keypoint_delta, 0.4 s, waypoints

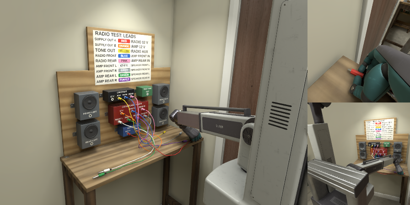R 300 574 1300, 24 88 42, 80 7 -59, 0, tips 18 35 104, 19 58 103, 6 36 87, -9 31 78, -18 32 70. Base. Camera 1419, 1 24 97, 100 -2 0

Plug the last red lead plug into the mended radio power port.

R500503500500500500500500500t504529478i506475478m500497494r500499495l502499495 B500500500
